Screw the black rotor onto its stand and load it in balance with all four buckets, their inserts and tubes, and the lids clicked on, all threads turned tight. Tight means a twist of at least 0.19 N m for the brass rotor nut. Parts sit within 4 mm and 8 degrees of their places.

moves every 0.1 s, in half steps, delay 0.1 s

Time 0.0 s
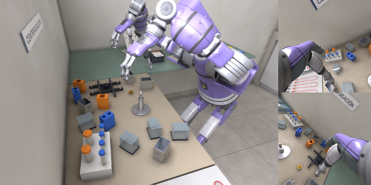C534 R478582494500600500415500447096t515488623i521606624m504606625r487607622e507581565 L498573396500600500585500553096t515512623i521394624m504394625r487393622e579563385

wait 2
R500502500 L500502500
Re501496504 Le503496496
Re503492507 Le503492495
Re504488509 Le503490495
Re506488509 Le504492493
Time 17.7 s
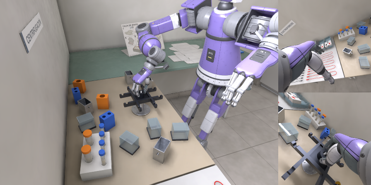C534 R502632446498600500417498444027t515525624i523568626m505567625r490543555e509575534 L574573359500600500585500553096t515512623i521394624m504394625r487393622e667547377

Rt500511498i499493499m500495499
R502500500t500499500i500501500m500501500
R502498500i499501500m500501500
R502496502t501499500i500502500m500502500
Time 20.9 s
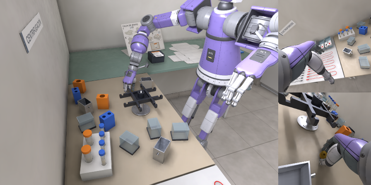C534 R487658488500600501453501412031t515523624i523569626m506569625r490540566e518570569 L574573359500600500585500553096t515512623i521394624m504394625r487393622e667547377

R500500500t500504500i500495500m500495500
Rt500504500i500494500m500495500
Rt500504500i500494500m500495500
Rt500501500i500499500m500499500
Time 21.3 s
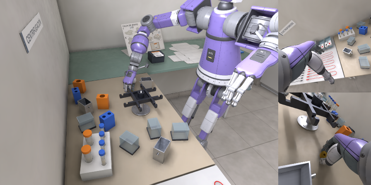C534 R487658488500600501453501412024t515525625i524563626m506564626r490540566e518570569 L574573359500600500585500553096t515512623i521394624m504394625r487393622e667547377

Rt501510497i499497498m500497498r500500499
Rt502518495i499494497m500494497r500500497
R500498500t502521494i499491497m500491496
R500492500i499490497r500500497
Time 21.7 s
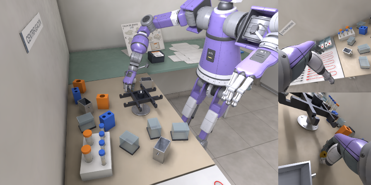C534 R487658488500600501453501412021t515528624i524563625m506565625r490540564e518570569 L574573359500600500585500553096t515512623i521394624m504394625r487393622e667547377

R501480496500498500500m499490496r500500497
R502462490500494500500
R506434481498490500500r500500497
R510414471500484500500
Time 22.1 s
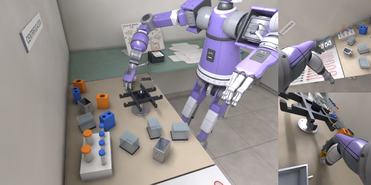C534 R487650486500600500456500410021t515528624i524563625m506564625r490540561e518567570 L574573359500600500585500553096t515512623i521394624m504394625r487393622e667547377

R514406462500480500500r500501497
R520412451500474500500
R526424434500464498500
R529440418500456498500r500501498e467482442
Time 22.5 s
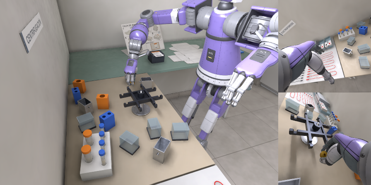C534 R491632476500600500474500403021t515528624i524563625m506564625r490541558e515561567 L574573359500600500585500553096t515512623i521394624m504394625r487393622e667547377

R534450407500450500500e462486427
R535458403500448500500e464494417
R536466405500450498500e469500412
R532468413498454500500
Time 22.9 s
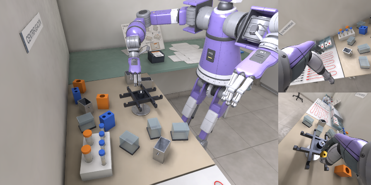C534 R499623456500600501511501401021t515528624i524563625m506564625r490542556e508559550 L574573359500600500585500553096t515512623i521394624m504394625r487393622e667547377

R524484435498464500500
R517500459500478500500
R506506481500490500500
R501510494
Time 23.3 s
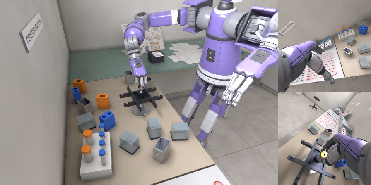C534 R503621446500600501530501405021t515528624i524563625m506564625r490542556e506561539 L574573359500600500585500553096t515512623i521394624m504394625r487393622e667547377

hold
hold
hold
R500506500
R500510500502500500500
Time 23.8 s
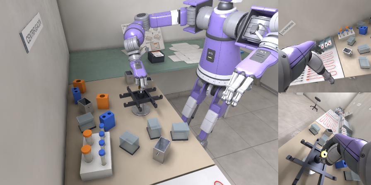C534 R503622446500600500530500405021t515528624i524563625m506564625r490542556e506561539 L574573359500600500585500553096t515512623i521394624m504394625r487393622e667547377

R502512500
R500510500500502500500
R498506500500514500500
R496502497500530500500
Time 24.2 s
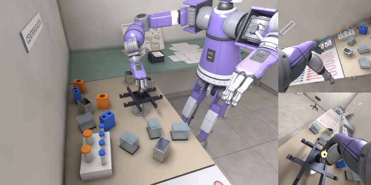C534 R503625446500600501528501404021t515528624i524563625m506564625r490542556e506562539 L574573359500600500585500553096t515512623i521394624m504394625r487393622e667547377

R501500496500538500500
R504500499500538500500e500484508
R506500501500538500500
R504500503500538500500
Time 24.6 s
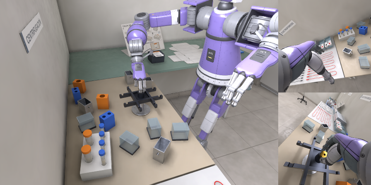C534 R503625445501600501502501400021t515528624i524563625m506564625r490542556e506559541 L574573359500600500585500553096t515512623i521394624m504394625r487393622e667546377

R499504504500538500500
R495502503500538500500
R496504501500540500500
R498504498500538500500t500519494r500501500
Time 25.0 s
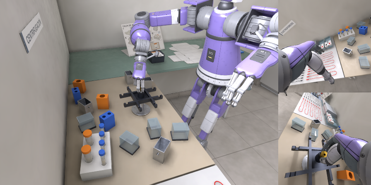C534 R503625446501600501475501403020t515528624i524563625m506564625r490542556e506561542 L574573359500600500585500553096t515512623i521394624m504394625r487393622e667546377

R500506498500538500500e498510489
R500506498500536500500
R500504498500524500500
R500502500
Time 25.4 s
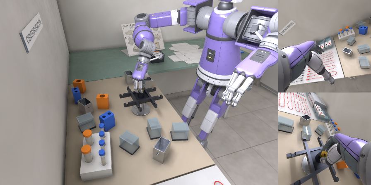C534 R503626445501600501451501413020t514528624i524562625m506565625r490543556e506563540 L574573359500600500585500553096t515512623i521394624m504394625r487393622e667547377

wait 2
Rt502514496i498494498m500492497
Rt501505499i499498499m500497499
Rt500499500i500501500m500501500
Rt500499500
Rt500499500i500502500m500502500
Rt500498500i500502500m500502500
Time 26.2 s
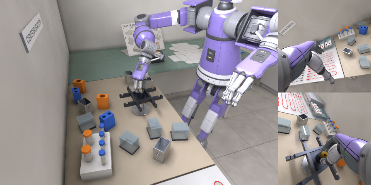C534 R503626445501600501449501414025t513526624i524564625m506567625r490543556e506563540 L574573359500600500585500553096t515512623i521394624m504394625r487393622e667547377

Rt500495500i500507500m500506500r500499501
Rt501489500i500513500m500511500r500499505
Rt501489500i500514500m500512500r500499505
Rt501492500r500499505
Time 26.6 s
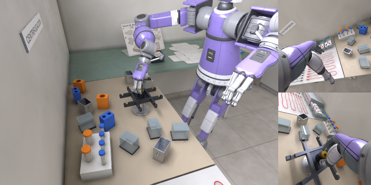C534 R503626445501600501449501414045t514517624i524576625m506577625r490542560e506563540 L574573359500600500585500553096t515512623i521394624m504394625r487393622e667547377

Rr500499505
Rt501499500r500499505
R499500496
R499504473500498502500
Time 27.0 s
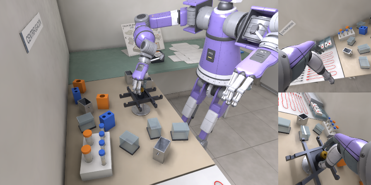C534 R503626445501600501449501414052t515513624i524580625m506580625r490541566e506563540 L574573359500600500585500553096t515512623i521394624m504394625r487393622e667547377

R500506451498494502500
R495504446500492502500
R487500454500492502500
R471498472500492502500
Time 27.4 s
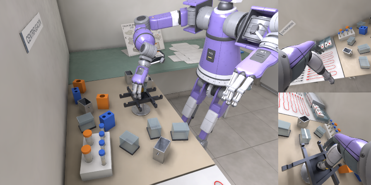C534 R502627435500600500453500411056t518509624i524580625m506581625r490541566e506564531 L574573359500600500585500553096t515512623i521394624m504394625r487393622e667547377

R457498489498492500500t497505500
R456500513500492500500t495505500e500486512
R466502536500492500500t492501500e500486531
R490504547500490500500t491497500
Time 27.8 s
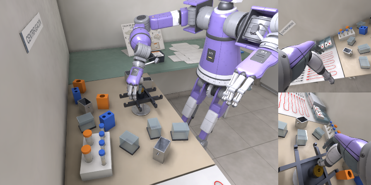C534 R494626436500600500458500409045t517521624i524580625m506581625r490541566e506562532 L574573359500600500585500553096t515512623i521394624m504394625r487393622e667546377

R517506546500490500500t494493500
R533500527500492500500t498494500
R540500506500492500500t501495500
R537500487500492500500t503498500
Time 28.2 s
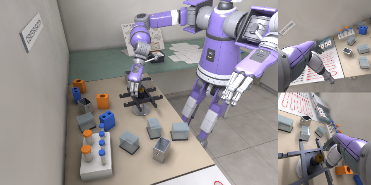C534 R500627442500600500464500407054t509512624i524580625m506581625r490541566e506562538 L574573359500600500585500553096t515512623i521394624m504394625r487393622e667546377

R532500474500492500500t506501500
R514500464500492500500t506504500
R498500459500492500500t506507501
R477498463500492500500t503509500
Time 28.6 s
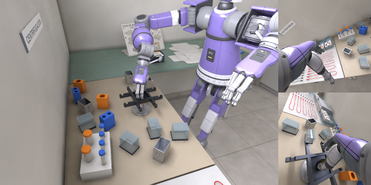C534 R504627436500600500470500405059t518507624i524580625m506581625r490541566e506563532 L574573359500600500585500553096t515512623i521394624m504394625r487393622e667547377

R460498477500492500500t499510500e497488477
R454498503500492502500t496508500e498486500
R459500528500492502500t493503500
R481502543500492500500t492498500
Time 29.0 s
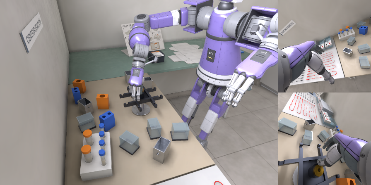C534 R496626434499600500476500403043t519522624i524580625m506581625r490541566e505561531 L574573359500600500585500553096t515512623i521394624m504394625r487393622e667546377

R506506548500492498500t493493500
R528504534500490500500t497490500
R539502516500492500500t501490501
R540498496500492500500t503493501
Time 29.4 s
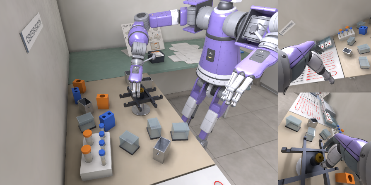C534 R500627442499600500482500402052t509513624i524580625m506581625r490541566e506561538 L574573359500600500585500553096t515512623i521394624m504394625r487393622e667546377

R537500479500492500500t505497501
R520500465500492500500t505501500
R504500460500492500500t505505500
R483498464500492500500t502507500
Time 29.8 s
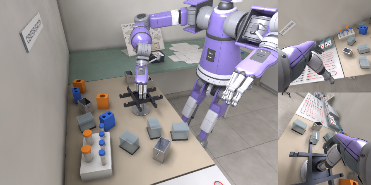C534 R505627436500600500488500401060t518505624i524580625m506581625r490541566e506562533 L574573359500600500585500553096t515512623i521394624m504394625r487393622e667546377

R467498473498492500500t499509500e498492471
R456498495498492500500t495509500
R453500521500492502500t492505499
R473504541500492500500t490499500
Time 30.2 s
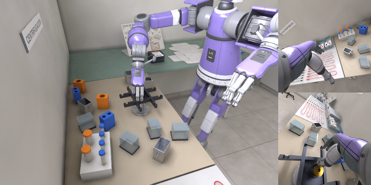C534 R499626433500600500494499400044t519521624i524580625m506581625r490541566e505560530 L574573359500600500585500553096t515512623i521394624m504394625r487393622e667547377

R496506548500492500500t492494500
R522504541500490500500t496491500
R536502524500492500500t500492500
R540500502502492500500t503494500
